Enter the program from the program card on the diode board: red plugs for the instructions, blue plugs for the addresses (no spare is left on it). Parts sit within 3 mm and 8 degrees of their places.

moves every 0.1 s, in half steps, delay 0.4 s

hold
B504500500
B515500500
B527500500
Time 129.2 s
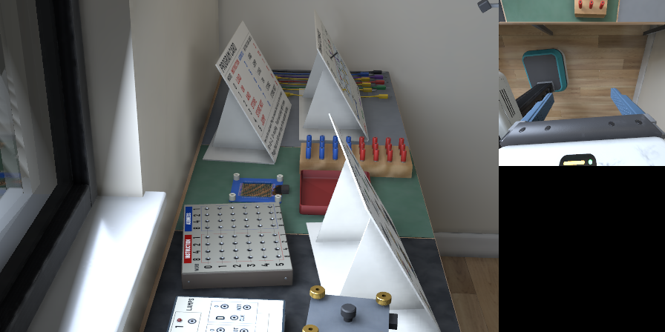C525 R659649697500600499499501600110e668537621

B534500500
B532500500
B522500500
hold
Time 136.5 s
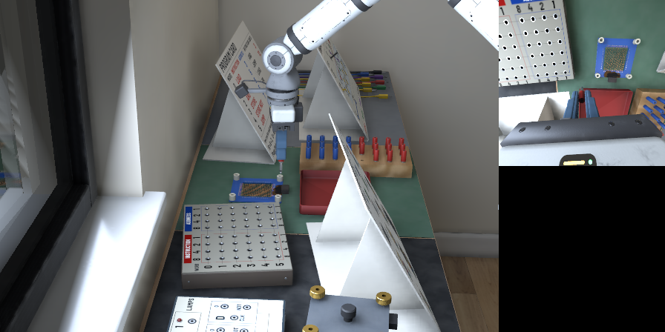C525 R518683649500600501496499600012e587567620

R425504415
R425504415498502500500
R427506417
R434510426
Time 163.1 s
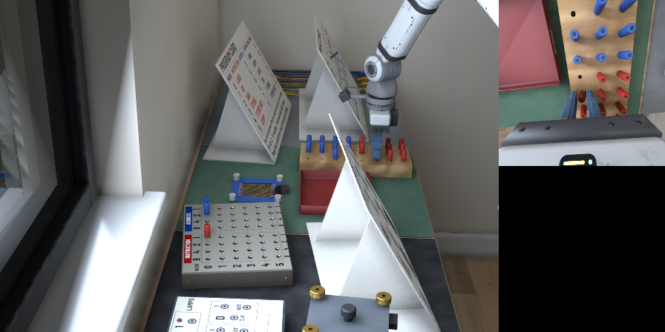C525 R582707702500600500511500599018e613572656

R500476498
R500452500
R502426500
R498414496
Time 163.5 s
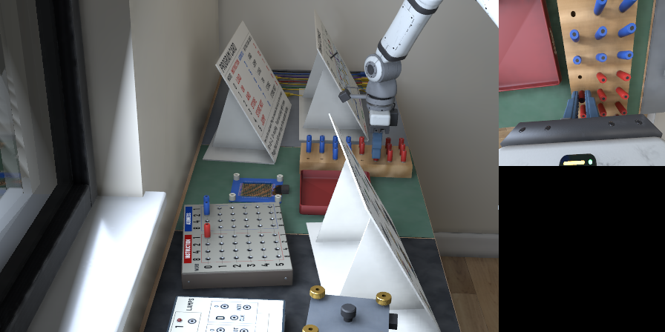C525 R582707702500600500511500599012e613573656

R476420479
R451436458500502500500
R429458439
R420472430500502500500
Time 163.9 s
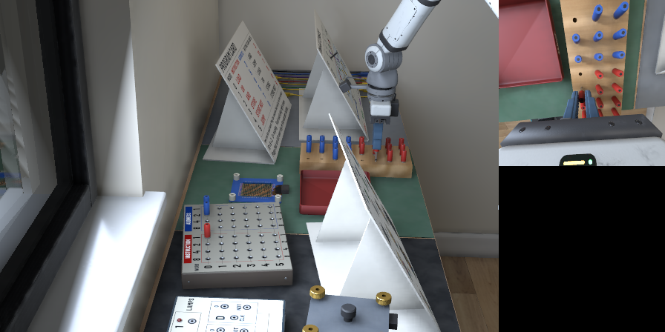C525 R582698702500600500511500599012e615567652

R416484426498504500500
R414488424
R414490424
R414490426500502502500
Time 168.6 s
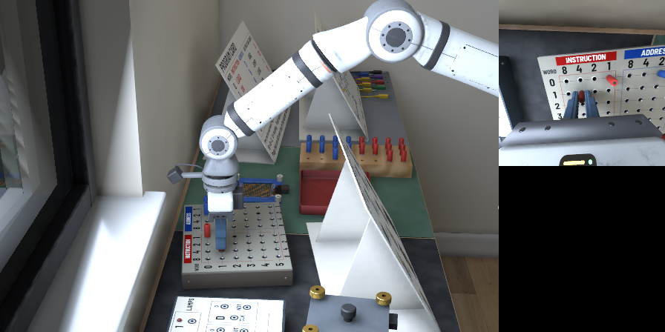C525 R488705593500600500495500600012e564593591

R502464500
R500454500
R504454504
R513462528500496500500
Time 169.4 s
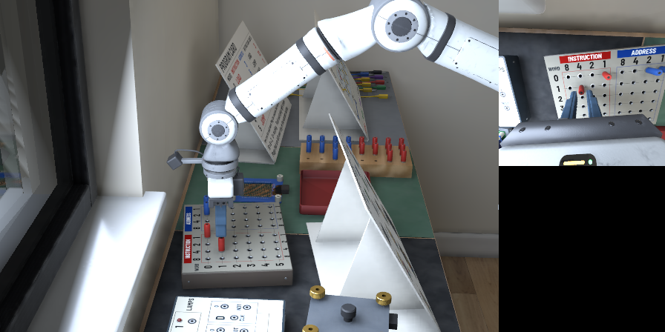C525 R489696595500600500495500600018e568586592

R550496607502480500500
R550498607502482498500
R550498605500484500500
R554498603500488500500
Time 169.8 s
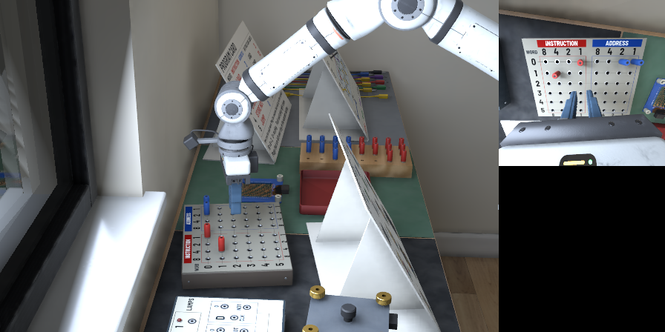C525 R497693613500600500483500598018e573579602

R561498600500492500500
R567500596502500498500
R572502591502508498500
R574500589500514500500
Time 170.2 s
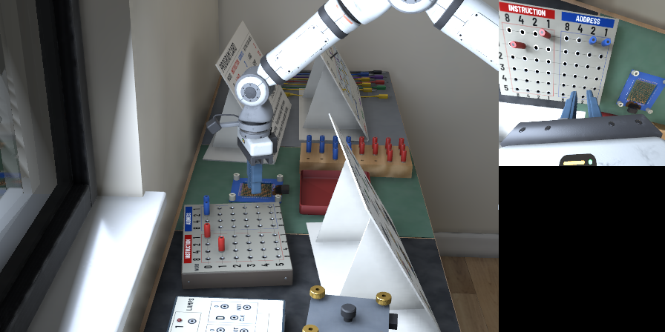C525 R507693632500600500472500596018e576576610

R576500587500516500500
R578502588500516500500
R576502587502514500500
R576502587500514498500
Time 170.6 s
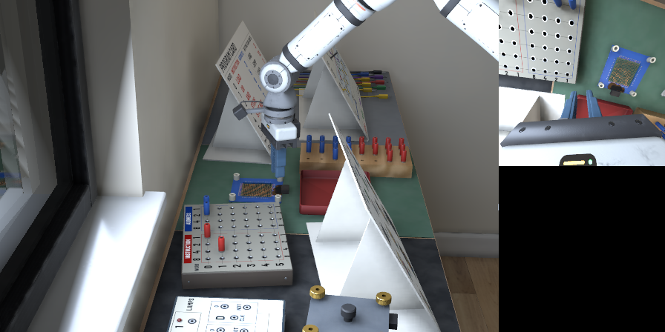C525 R522693653500600500475500597018e585571623

R576502587500516498500
R576502587500516500500
R578502588502516500500
R578500588502514500500
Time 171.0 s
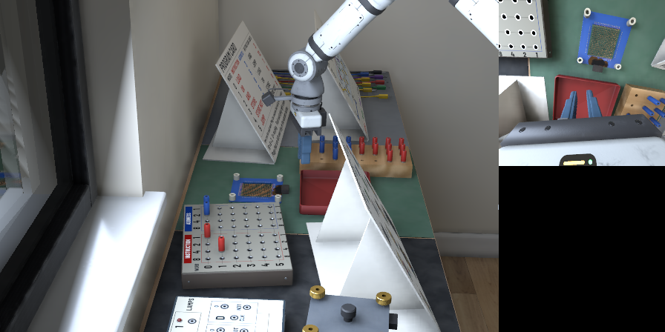C525 R538693671500600500485500599018e593569633

R576502587500514498500
R576504587500516498500
R577506585500516500500
R568512576500514500500
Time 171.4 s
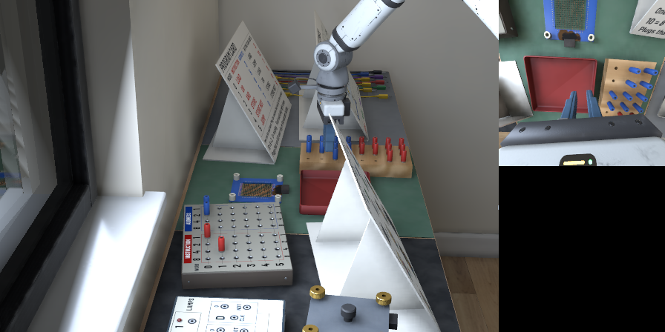C525 R554693689500600500496500600018e602568643

R557518563502510500500
R539522545502506498500
R523520527500504498500
R509512511500502500500
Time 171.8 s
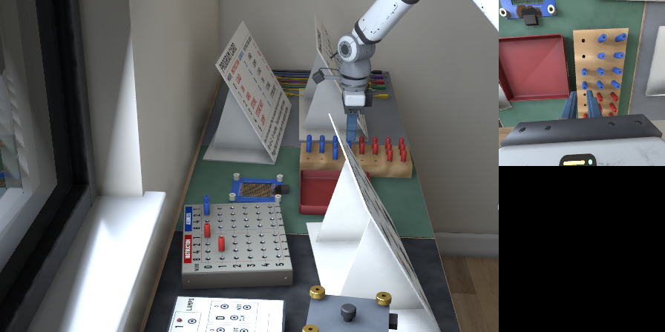C525 R568694704500600499506501600018e608570650

R504506504
hold
R500500500
hold
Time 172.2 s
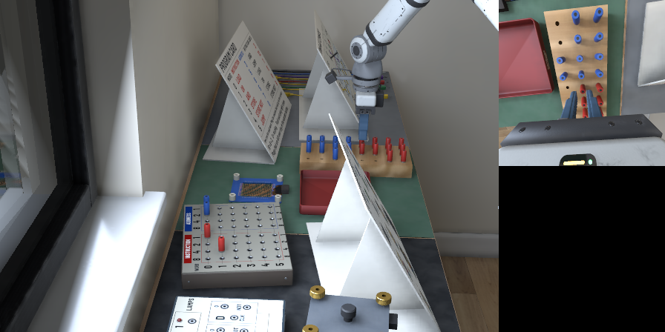C525 R575699712500600500510500599018e612574657

R498508498
R500520500
R500530500
R500532500
R500526500
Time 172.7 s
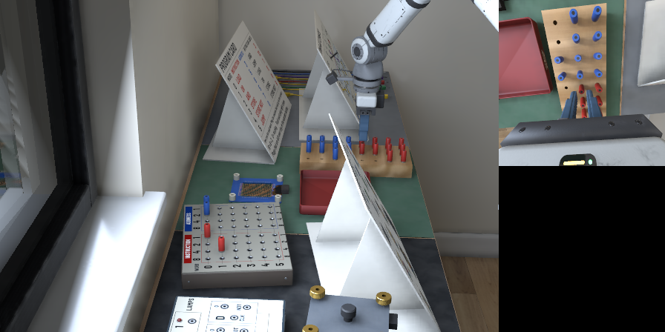C525 R575699712500600500510500599018e612575657

R500520500
R500510500
hold
hold
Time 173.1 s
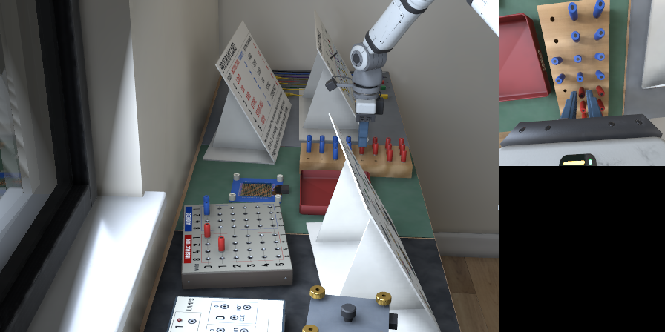C525 R575705712500600500510500599018e610578659

R500500500500500500482
hold
hold
hold
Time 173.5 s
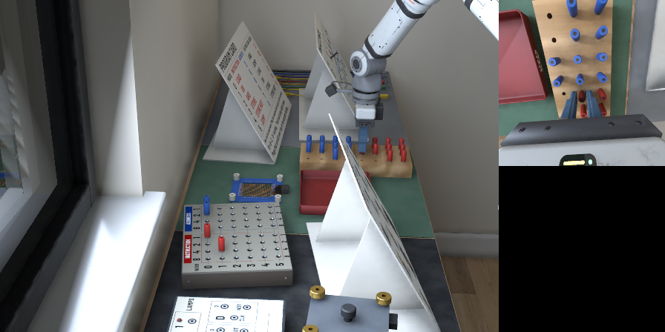C525 R575707712500600500510500599018e610579659

hold
hold
R500496500
R500476500
R500452500
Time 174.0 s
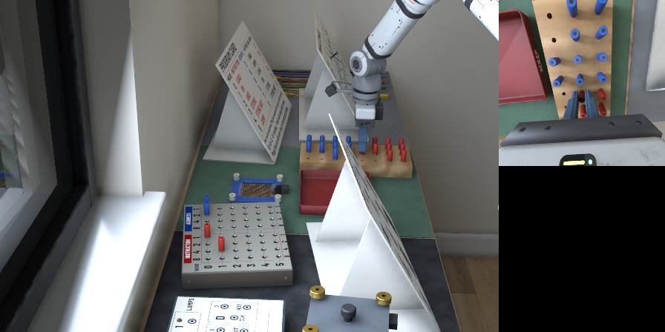C525 R575707712500600500510500599012e610579660

R500426500
R496414496
R479420473500498500500
R458438449500496500500
R438462428500494500500
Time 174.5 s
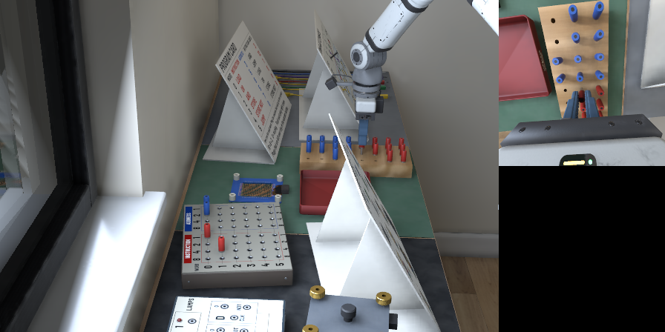C525 R575701712500600500510500599012e611576658

R429480417498494500500
R426490413498494500500
R424494411500494500500
R424494413500494500500
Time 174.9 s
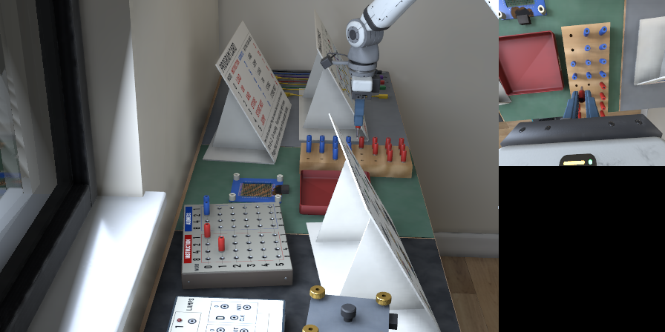C525 R569686706500600501509500600012e612567650

R424496413500492500500
R426496413498492500500
R424496413498494502500
R424496413500494502500
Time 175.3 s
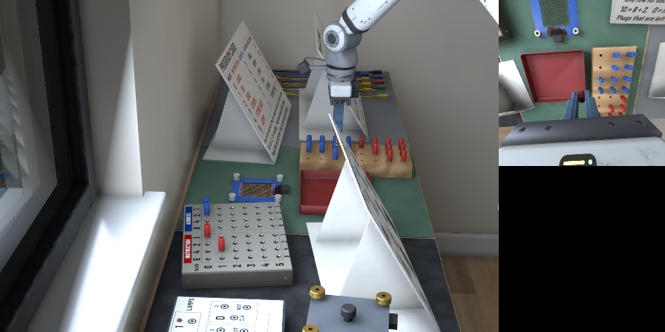C525 R554684688500600501504499600012e605564640

R424496413500494500500
R426496413500492500500
R426496413498492500500
R426496413498494502500
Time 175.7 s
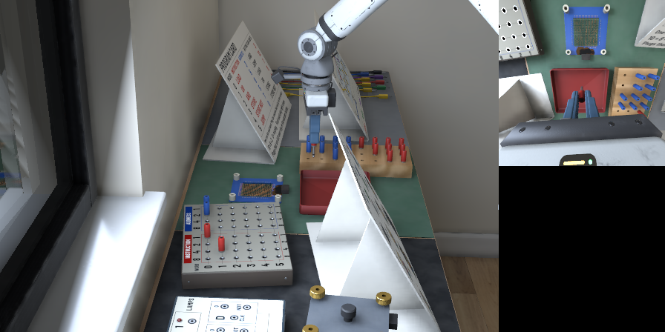C525 R538683670500600500500500600012e598563631

R426498411500496502500
R428500409
R430502407
R430504407
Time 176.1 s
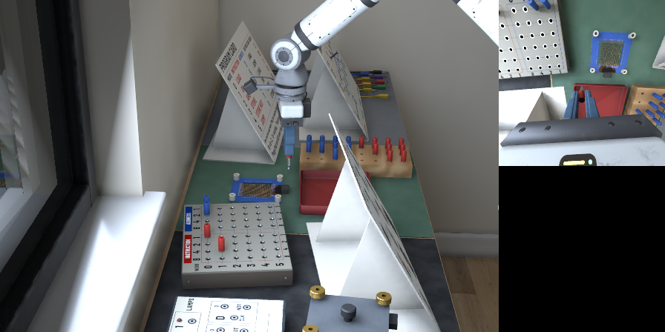C525 R523682653501600500494500600012e590565622

R432506408498502500500
R432506408
R434508410
R441512419500502502500
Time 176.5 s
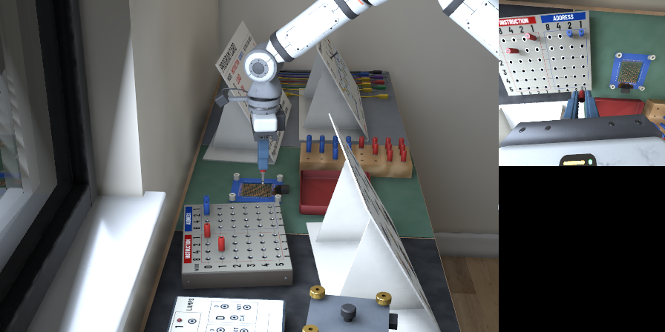C525 R506683632500600501493499600012e580571610

R450514432
R465516454
R479518471500502500500
R491512487
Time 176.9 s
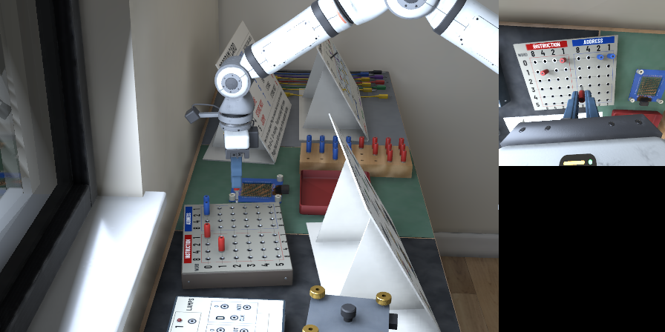C525 R494684616501600500494500600012e574577604

hold
hold
hold
hold
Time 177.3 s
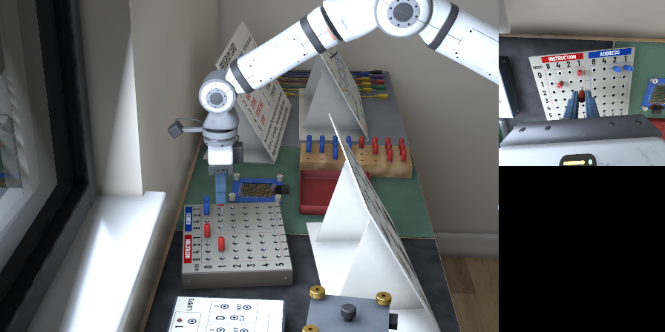C525 R487688607500600500496500600012e569585598

hold
R500524500
R500548500
R500556498
R500542500
R502538500
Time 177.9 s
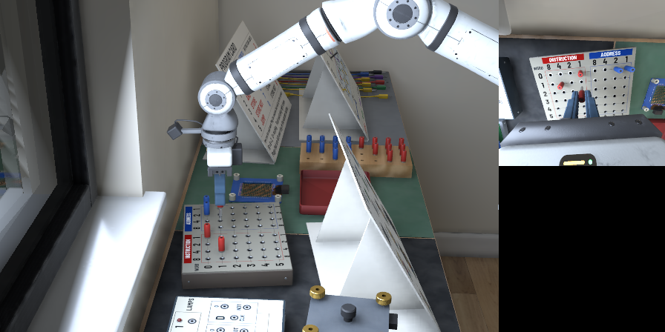C525 R487688607500600500496500600012e569584598

R500542500
R500540500
R500530500
R500514500
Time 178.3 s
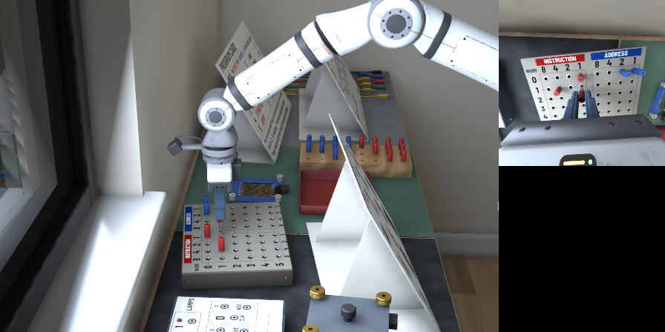C525 R488698607500600500496500600012e566591598

hold
hold
R500502500500500500510
R500502500500500500506
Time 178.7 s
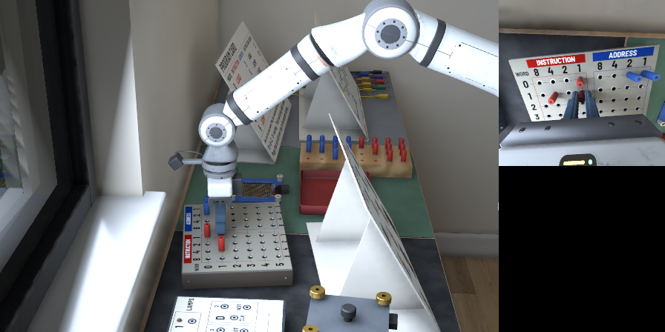C525 R487705607500600500496500600012e564594598

hold
hold
hold
hold
R502490500
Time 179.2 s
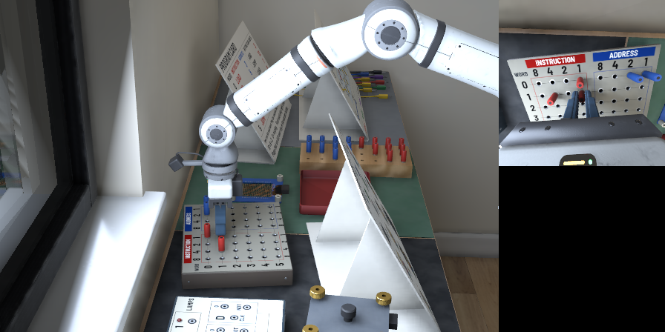C525 R487705607500600500496500600016e564594598

R502474500
R500458500
R500452500
R506456515
R521466541500502500500
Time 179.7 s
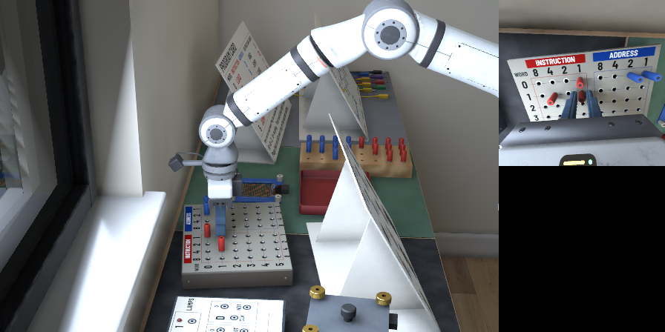C525 R488704607500600500496500600018e565594598

R532474568
R544486588498504500500
R549494598
R550500605500504500500
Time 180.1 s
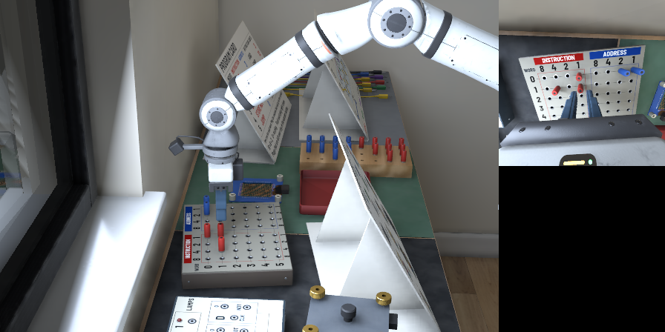C525 R488696609500600500496500600018e567589599

R548500602502504500500
R548500602502504500500
R548500602500504500500
R550500603500504498500
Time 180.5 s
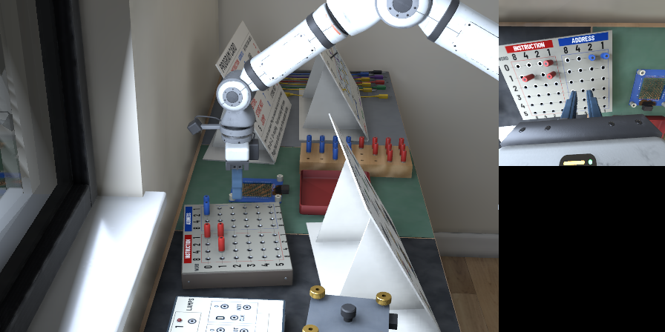C525 R499693629500600499499501600018e573581610

R550500603500504498500
R551500601502504500500
R550500603500504500500
R548500602500504500500
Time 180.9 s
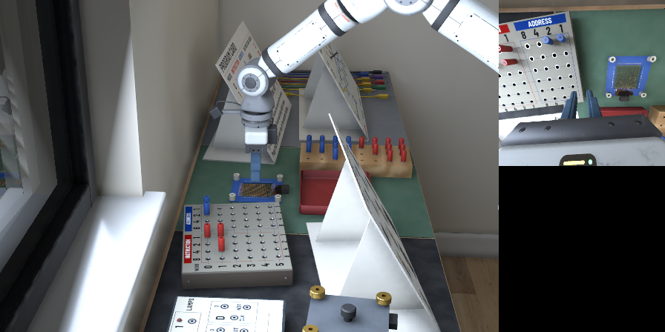C525 R509693650500600500502500600018e578579621

R548500602500504500500
R549500600502504500500
R551500601502504498500
R550502603502504498500
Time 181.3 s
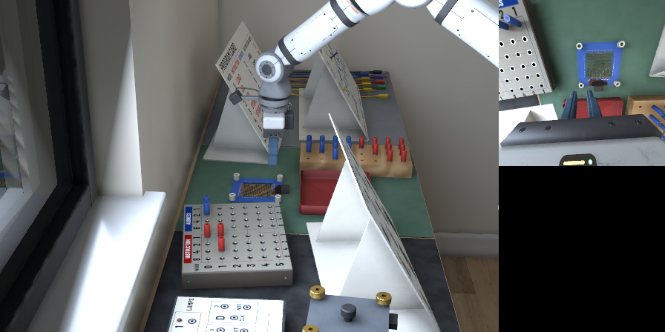C525 R519693671500600499504501600018e584579632

R548502602500504500500
R550502603500504500500
R547508594500504500500
R541516583502504500500
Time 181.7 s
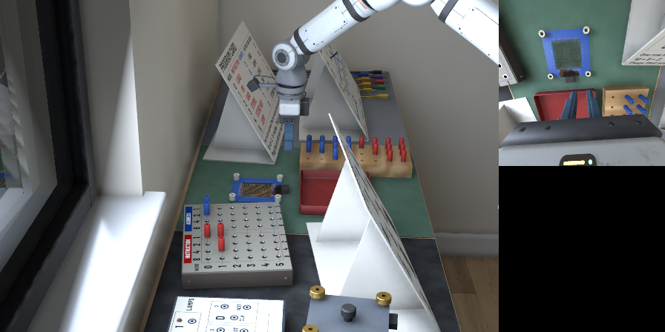C525 R528693688500600500507500600018e588581640

R529524562
R519524541
R510518519
R503508506500502500500
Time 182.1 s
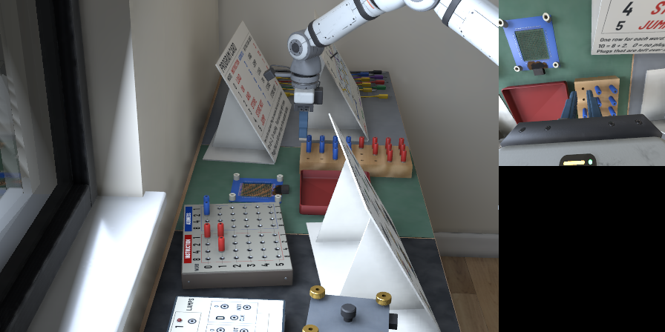C525 R538695710500600500510500600018e594588653

hold
hold
R500500500
R500506500
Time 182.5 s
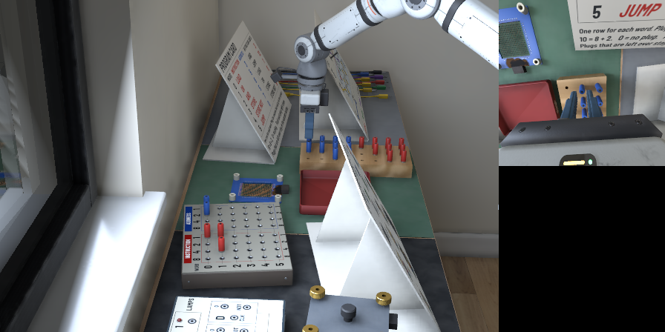C525 R541699716500600500510500599018e595592656

R500516500
R500524500
R500530500
R500530500
R500524500
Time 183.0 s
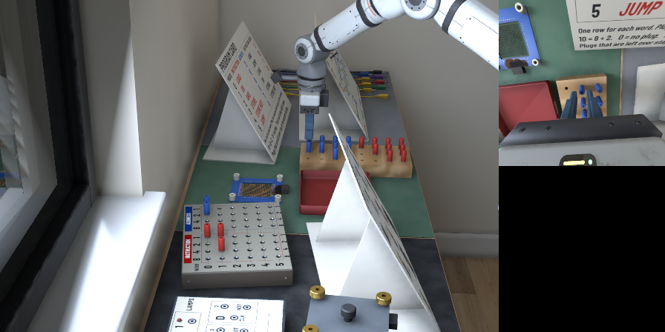C525 R541700716500600500511500599018e595593657

R500514500
hold
hold
hold
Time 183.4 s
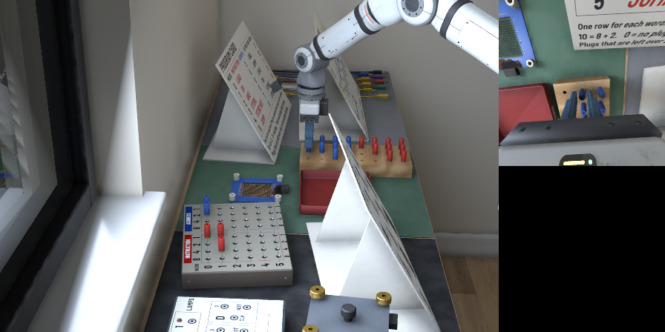C525 R541706716500600500511500599018e594596658

R500500500500500500482
hold
hold
hold
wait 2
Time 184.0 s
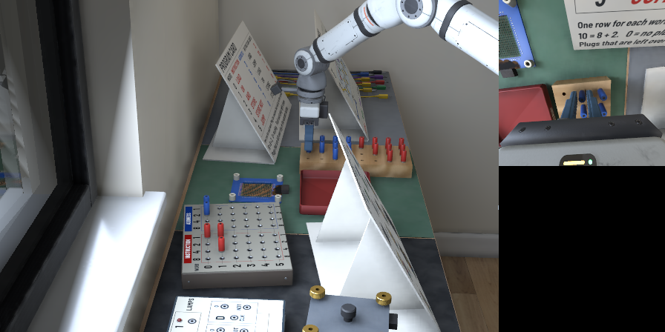C525 R541707716500600500511500599017e594597658

R500494500
R500476500
R500452500
R500426500
R499414494
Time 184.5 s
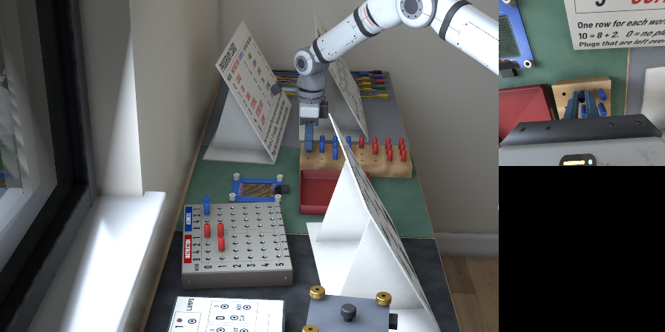C525 R541707716500600500511500599012e594597658

R483420470500498500500
R467436440500496500500
R450460414500494498500
R443482401
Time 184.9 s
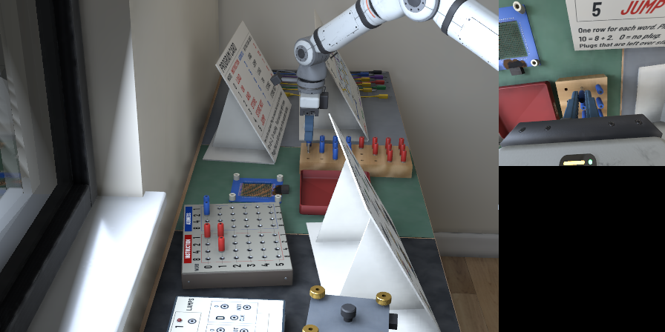C525 R541699716500600500511500599012e595592657

R440496396498496500500
R438498396498496502500
R438498394500494500500
R440498394500494500500
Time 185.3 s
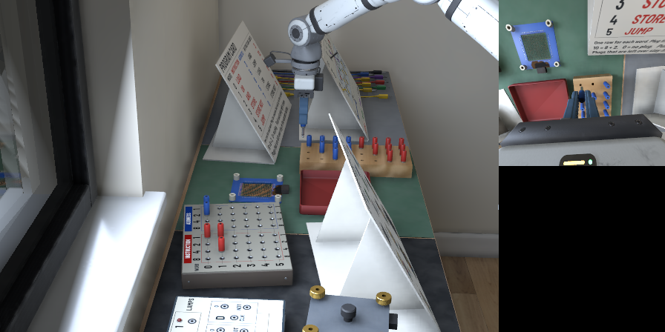C525 R535685706500600501509499600012e594582649

R440498394
R440500396498496502500
R438500394498494500500
R438500394500494500500
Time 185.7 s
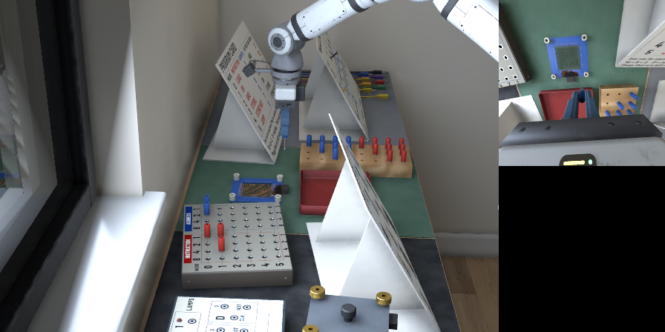C525 R522685684500600500506500600012e588578638

R440498394500496500500
R440498396500496502500
R440500396498494500500
R440502396
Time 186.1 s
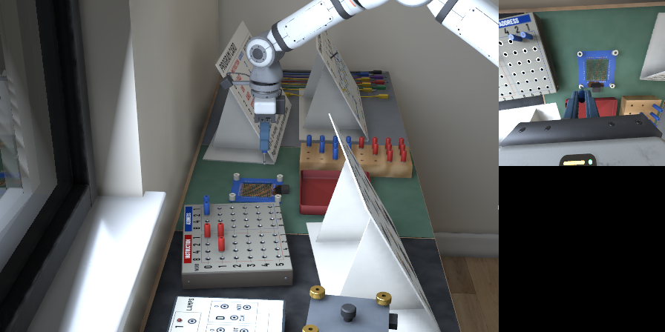C525 R510684663500600500502500600012e581578627

R446506407500496500500
R455510422500496502500
R468514446
R482516468
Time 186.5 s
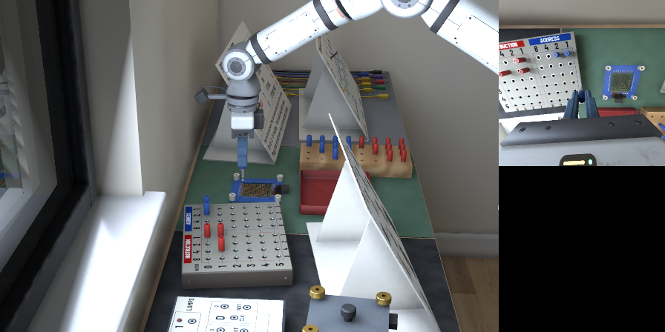C525 R496684639501600500498500600012e573583613

R492512485
hold
hold
hold
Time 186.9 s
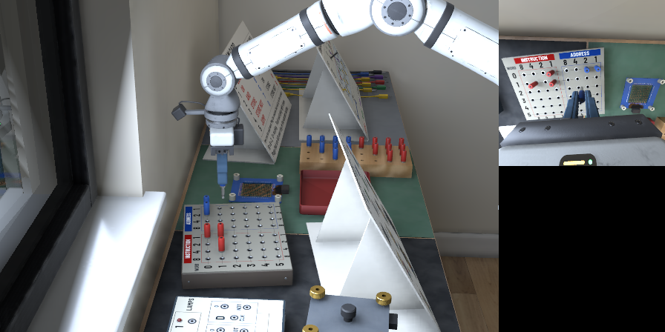C525 R488686626500600500496500600012e570587608

hold
R500524500
R500548500
R500556500
R500542500
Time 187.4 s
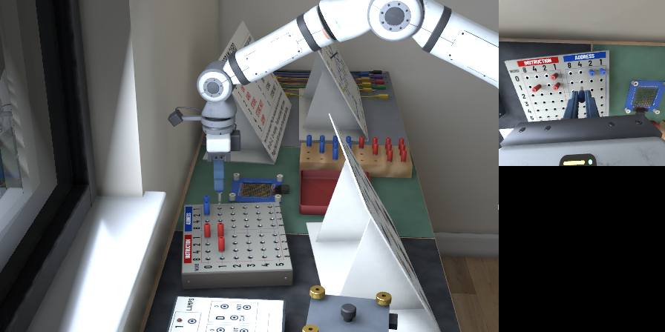C525 R486688624500600500496500600012e569588607

R500538500
R500540500
R500538500
R500528500
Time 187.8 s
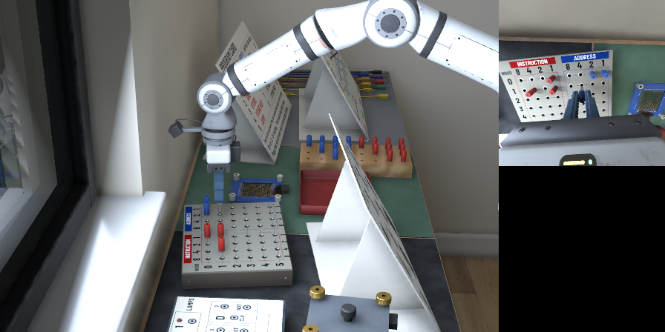C525 R486697624500600500496500600012e566593607

R500514500
R500506500
hold
hold
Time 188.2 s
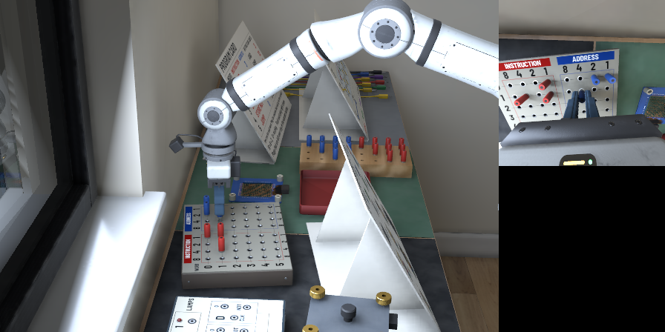C525 R486704624500600500496500600012e565597608

R500502500500500500510
R500502500500500500506
hold
hold
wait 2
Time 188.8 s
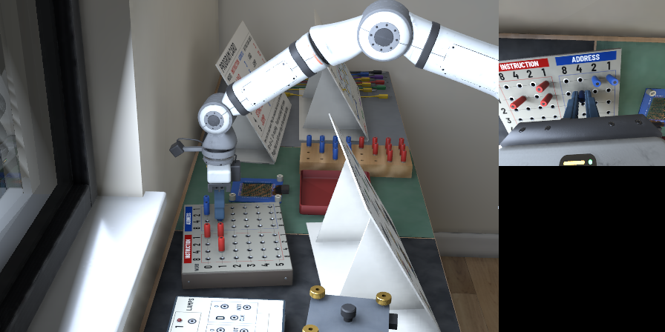C525 R486705624500600500496500600012e565598608

R500490500
R500474500
R502458500
R502452500
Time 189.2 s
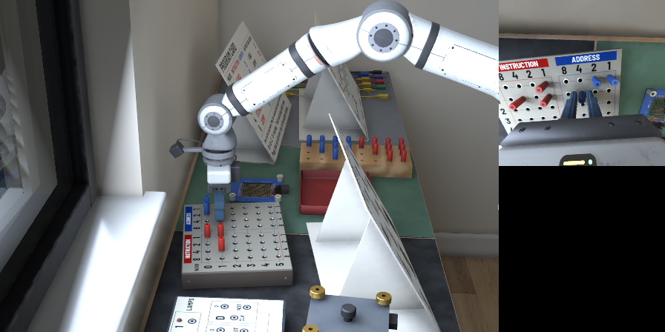C525 R486706624500600500496500600018e564598608

R511456513
R528466534
R548476556500502500500
R562486572500504500500
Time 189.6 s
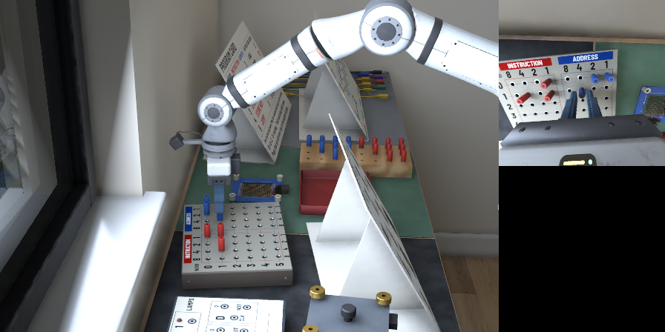C525 R487699624500600500496500600018e566594607

R571494581500506500500
R573498585
R573500585500504498500
R573502585500504498500
